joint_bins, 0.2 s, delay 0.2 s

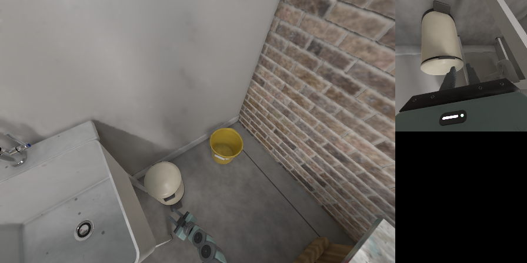R joints -1 -10 11 25 79 -15 -86, 363 137 449, 45 64 -62, -82 58 0, 30. Torso joints 123. Base. Head 0 58. Camera 289 0 1437, 53 0 -85, 0 -100 0

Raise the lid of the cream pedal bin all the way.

127 128 127 127 129 128 124 69 129 128 128 128 128 128
